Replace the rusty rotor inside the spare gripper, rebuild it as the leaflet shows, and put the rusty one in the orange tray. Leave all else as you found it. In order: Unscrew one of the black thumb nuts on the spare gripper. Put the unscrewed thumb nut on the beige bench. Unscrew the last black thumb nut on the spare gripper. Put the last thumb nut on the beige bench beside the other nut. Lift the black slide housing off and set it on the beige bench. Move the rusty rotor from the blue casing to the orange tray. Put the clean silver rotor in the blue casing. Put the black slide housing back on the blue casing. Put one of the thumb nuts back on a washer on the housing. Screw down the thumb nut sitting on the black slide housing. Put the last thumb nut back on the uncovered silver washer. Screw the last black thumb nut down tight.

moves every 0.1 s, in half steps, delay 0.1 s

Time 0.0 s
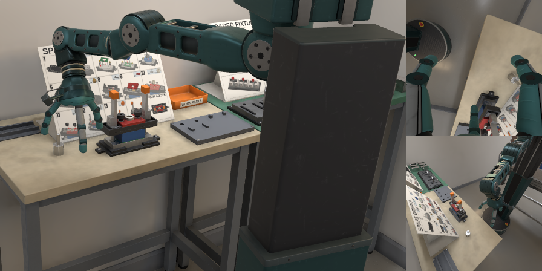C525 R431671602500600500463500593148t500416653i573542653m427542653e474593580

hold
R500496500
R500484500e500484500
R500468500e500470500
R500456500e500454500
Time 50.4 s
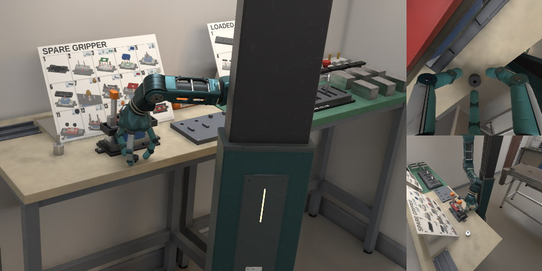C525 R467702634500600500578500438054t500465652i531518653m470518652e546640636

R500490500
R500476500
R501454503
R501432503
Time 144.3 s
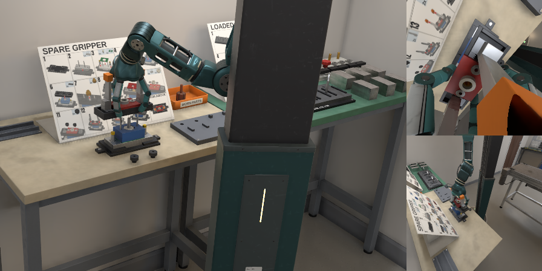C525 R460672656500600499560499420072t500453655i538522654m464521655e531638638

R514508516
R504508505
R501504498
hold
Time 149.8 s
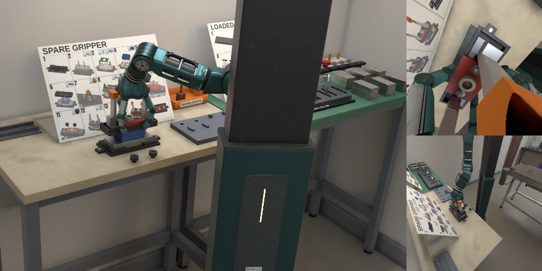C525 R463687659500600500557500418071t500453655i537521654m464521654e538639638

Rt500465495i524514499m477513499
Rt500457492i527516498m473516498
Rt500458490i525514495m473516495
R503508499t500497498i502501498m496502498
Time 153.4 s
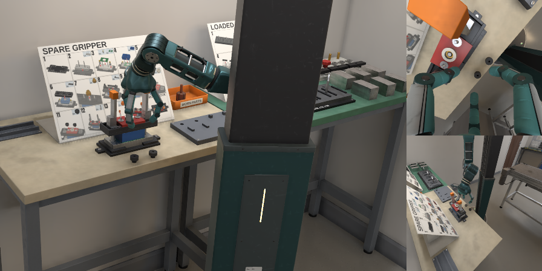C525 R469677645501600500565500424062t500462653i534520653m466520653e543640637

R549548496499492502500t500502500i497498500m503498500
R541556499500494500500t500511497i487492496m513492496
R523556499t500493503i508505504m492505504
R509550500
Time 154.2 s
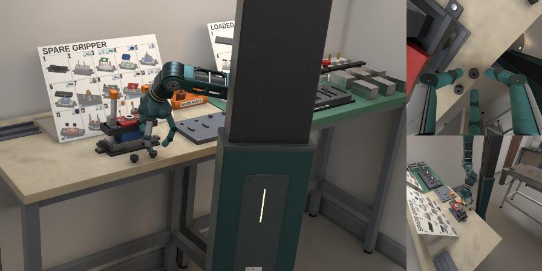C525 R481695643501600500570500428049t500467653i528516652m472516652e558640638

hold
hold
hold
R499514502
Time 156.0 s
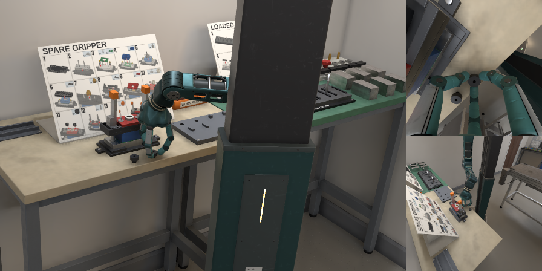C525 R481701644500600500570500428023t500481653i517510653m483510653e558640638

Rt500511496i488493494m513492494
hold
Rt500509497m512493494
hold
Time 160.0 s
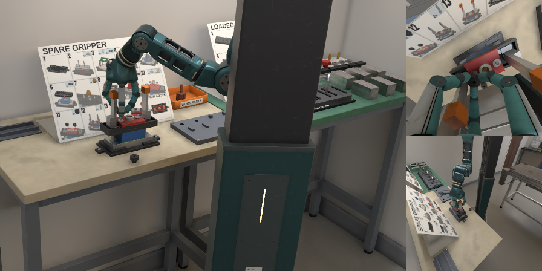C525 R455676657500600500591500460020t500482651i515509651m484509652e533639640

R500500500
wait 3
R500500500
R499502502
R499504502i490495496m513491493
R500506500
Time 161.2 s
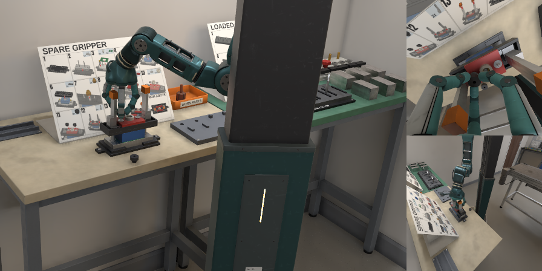C525 R455677658500600500591500459020t500482651i516509652m484509652e533639640

R500504500i489495495m512492493
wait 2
R500500500t500506497i492496496m510493495
Rt500502499i497499499m503498498
Rt500499500i501500500m499500500
Rt500499500i501501500m499501500
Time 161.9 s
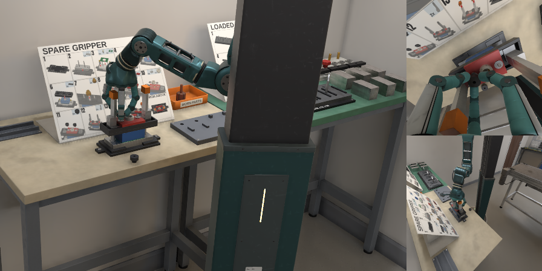C525 R455678658500600500591500459022t500481651i516509652m483510652e533639640

Rt500498500i502501500m499501500
Rt500498500i502501500m498501500
Rt500496500i504502500m497502500
hold
Rt500497500i504502500m497502500
Rt500498500
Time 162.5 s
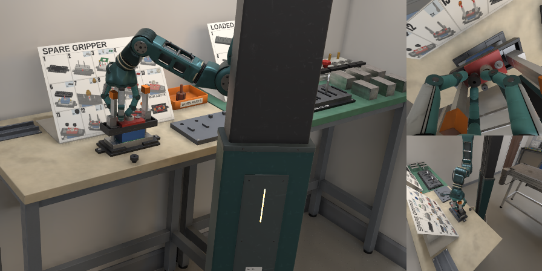C525 R455678658500600500591500459031t500477652i520512652m479512652e533639640

R500498500t500498501
R500490500t500498501m499501501
R500482500
R500476500
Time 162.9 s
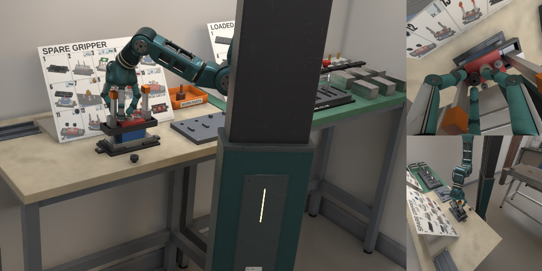C525 R455676658500600500591500459036t500474652i522513652m477513653e533639640

R500476500
R500484500
hold
hold
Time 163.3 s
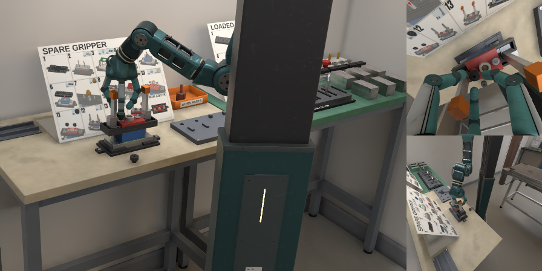C525 R455673658500600500591500459036t500474652i522513652m477513653e532638640

hold
R501500498500504500500t500494500i505503501m495503500
R499500497500512500500t500490500i509505501m492505500
R498500495500520500500
R497500492500528500500
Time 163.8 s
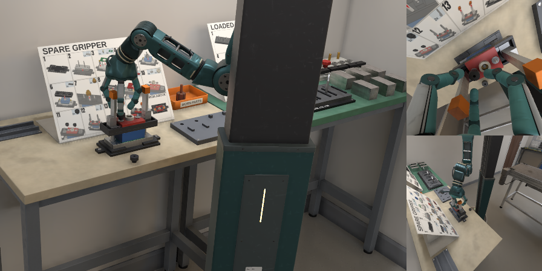C525 R455673657500600500589500454048t500467652i528516653m472516653e532638640

R498500490500534500500
R498500490500536500500
R499500488500536500500
R499500488501538498500
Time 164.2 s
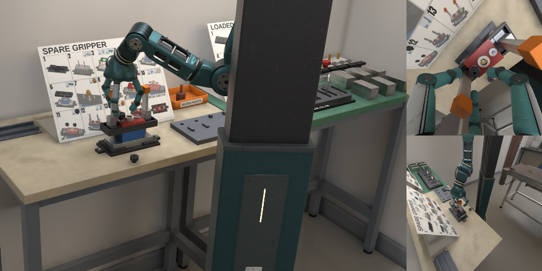C525 R454673655500600500572500431055t500464652i531518653m469518653e529638638

R498500490501538498500
R498500490500536500500
R498500490500536500500
R498500490500534500500
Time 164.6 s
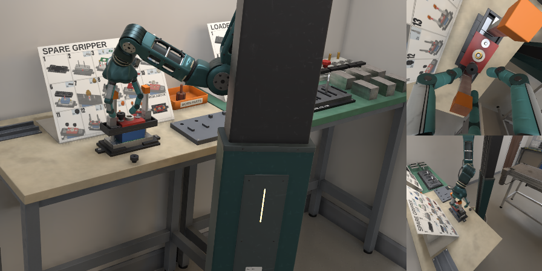C525 R454673653500600500554500416055t500464652i531518653m469518653e526637637

R500500491500528500500
R501502494501520498500
R499504497501512498500
R498506499500506500500
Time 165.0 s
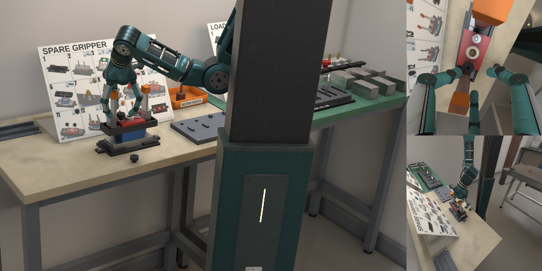C525 R454673651500600501536500407055t500464652i531518653m469518653e523636636

hold
hold
R501500498500500500500
hold
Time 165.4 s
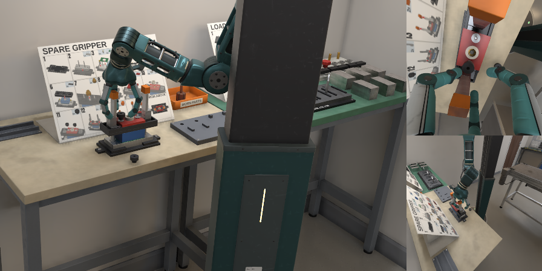C525 R454674651500600500535500406055t500464652i531518653m469518653e523636636

hold
hold
R505502491
R509504482
R507510486
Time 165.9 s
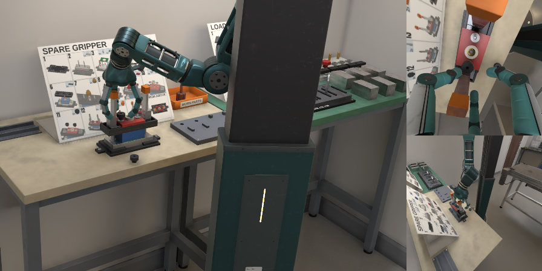C525 R454674650500600500535500406055t500464652i531518653m469518653e523636636

R505514496
R507512508
R513512518
R522512518t500498501
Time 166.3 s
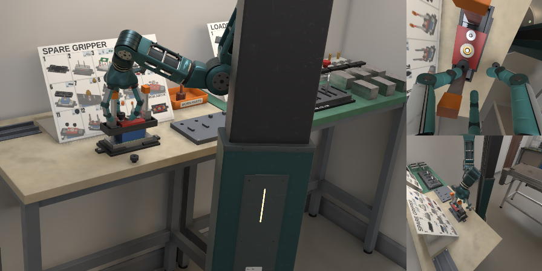C525 R455675649499600501535501406055t500465652i531518653m469518653e525636636

R530510511497502496500
R533510497t500496502
R529508488t500496502
R517502489
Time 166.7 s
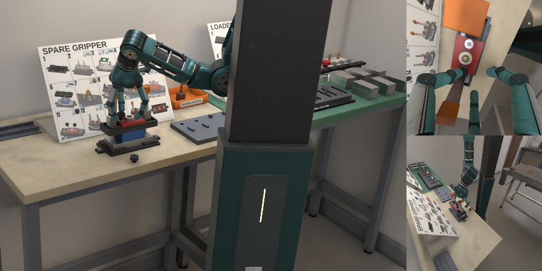C525 R459675650499600501535502406056t500463652i531518653m469518653e530638636

R507494495
R491494504
R475496509t500502500
R470502500t500502499
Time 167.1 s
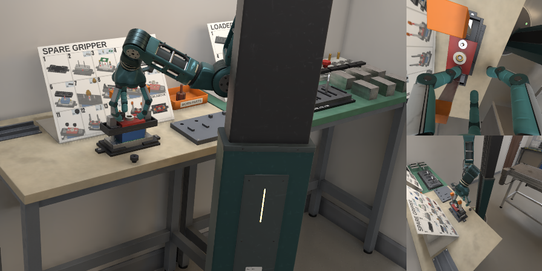C525 R460674649500600501535501406057t500462653i531518653m469518653e529638636

R474504489
R484510487
R496514495
R506512510
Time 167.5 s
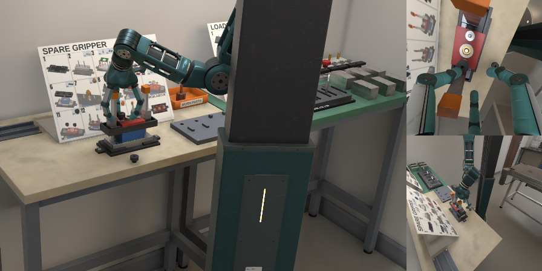C525 R455675649501600501534500406055t500464652i531518653m469518653e524636636

R511512517
R522512518
R531510509t500497502
R533510497t500496502
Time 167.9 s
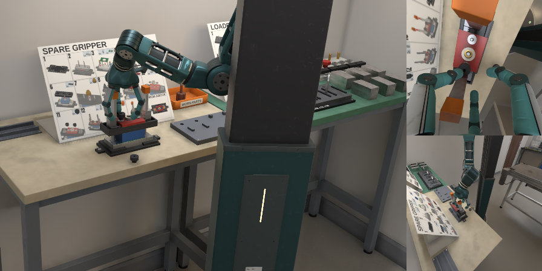C525 R456675651499600501535501406054t500467651i531518653m469518653e526637636

R530508486t500496502
R520502488
R509494496
R491494504
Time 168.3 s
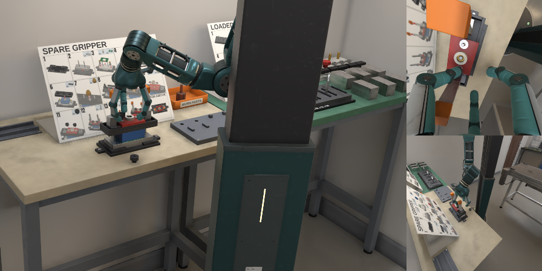C525 R461675649499600501535501406057t500462653i531518653m469518653e530638636

R475496509t500501500
R470502500t500502499
R474504489
R484510487
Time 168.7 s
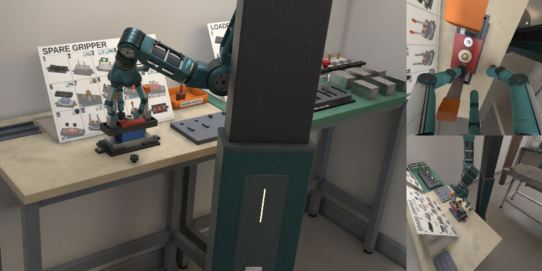C525 R457674650501600500534500406056t500463653i531518653m469518653e526637636

R496514495
R507514508
R513512518
R522512518t500498501
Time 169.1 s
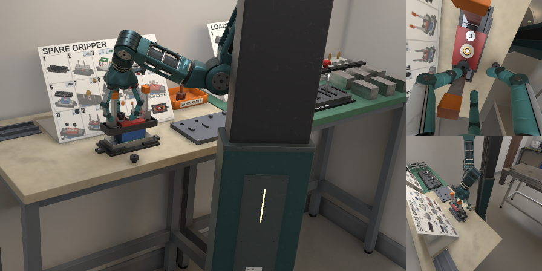C525 R455675650499600501534501406054t500466651i531518653m469518653e525637636

R531512509
R533510497t500495502
R532510487
R520502488t500496502
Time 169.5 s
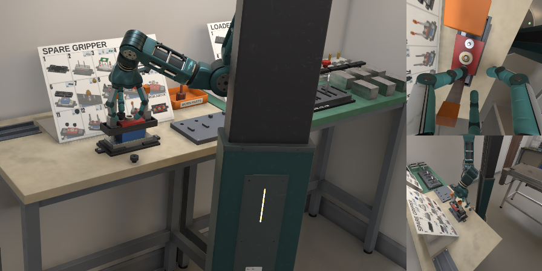C525 R459675651499600501535502406055t500465652i531518653m469518653e529638636

R507494495
R476494508t500500501
R450496514t500502500
R460498511t500502499
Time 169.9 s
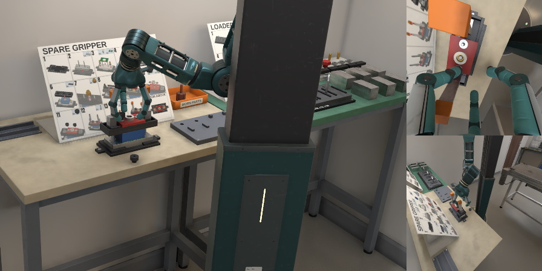C525 R457674650500600500534500406057t500461654i531518653m469518653e524637636

R485500503t500502499
hold
R503498499
hold
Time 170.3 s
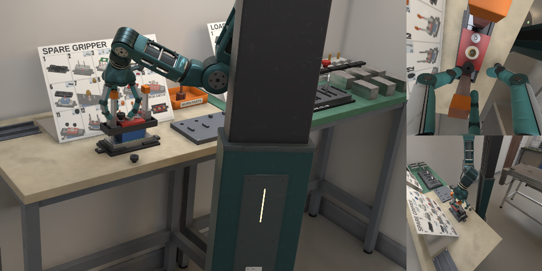C525 R454674651501600500534500406056t500463653i531518653m469518653e523636636

hold
R503502490
R507506481
R507512483
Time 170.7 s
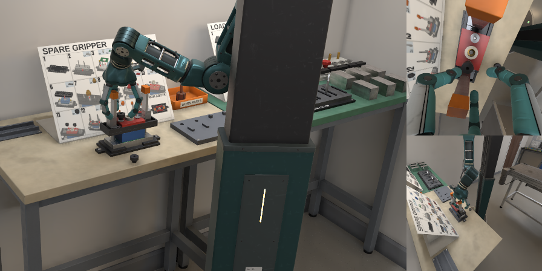C525 R454674650500600500534500406056t500463653i531518653m469518653e523636636

R505516496
R507516508
R513516518t500501500
R525514517
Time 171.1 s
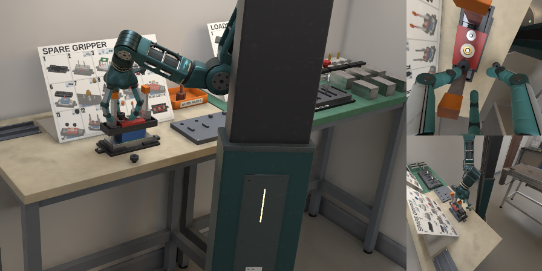C525 R455675649499600501535502406056t500464652i531518653m469518653e524636636

R533514510
R533514497t500498502
R530512486
R520502488t500498502
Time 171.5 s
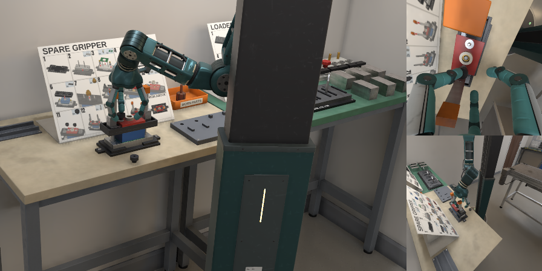C525 R459675650498600502535502406055t500464652i531518653m469518653e530638636

R509494496t500499501
R491494504
R475496509
R470500500t500501499
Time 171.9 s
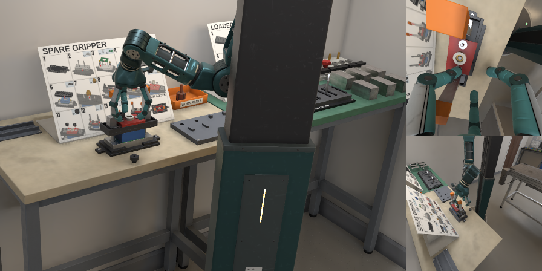C525 R460674649500600501535501406056t500463653i531518653m469518653e529638636

R472504488
R484512487
R496516498
R506516510
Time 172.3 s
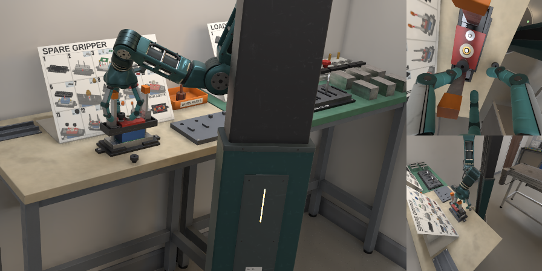C525 R455675649500600501534501406055t500464652i531518653m469518653e524636636

R511514517t500499501
R523514516t500497502
R533512510
R535512498t500495503
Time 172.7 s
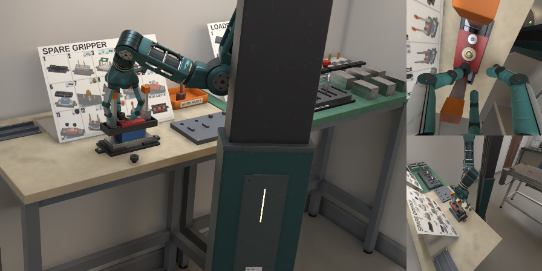C525 R456676651499600501535502406053t500467651i531518653m469518653e526637636

R532512487t500495502
R523504487t500496502
R512496495
R493494505
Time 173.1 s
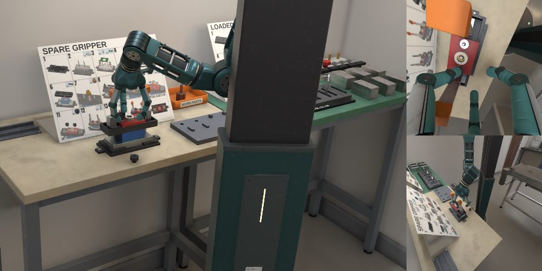C525 R461675649499600502535502406057t500461653i531518653m469518653e530638636

R475496509t500501500
R470500500t500502499
R474504489
R484512487t500502499
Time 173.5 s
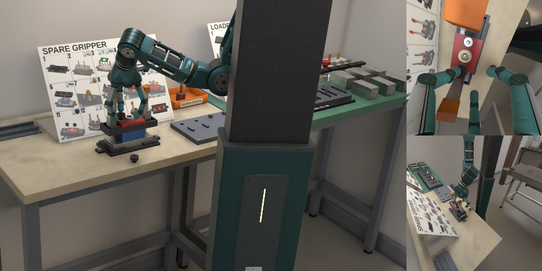C525 R456675650501600500534500406057t500462653i531518653m469518653e524637636

R496516495
R505516507
R511516517
R522514518
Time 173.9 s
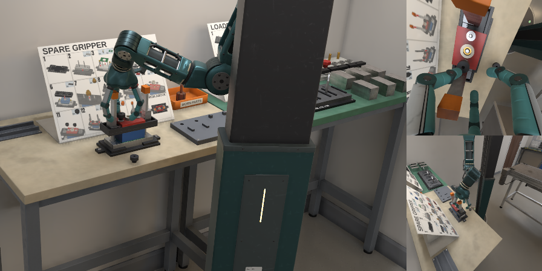C525 R455675650499600501534502406054t500466652i531518653m469518653e525637636

R533514510
R536514496t500496502
R532512485t500495502
R523502487
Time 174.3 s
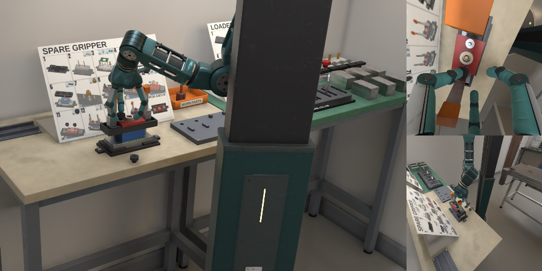C525 R459676650498600502535502406055t500465652i531518653m469518653e529638636

R509494496
R476494508
R450496514t500501500
R460498511t500502500
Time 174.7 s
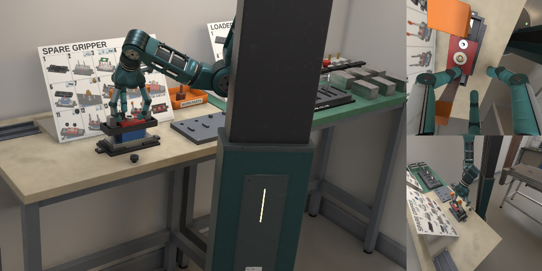C525 R459675650500600501535501406057t500461653i531518653m469518653e528637636

R485498503t500502499
hold
hold
hold
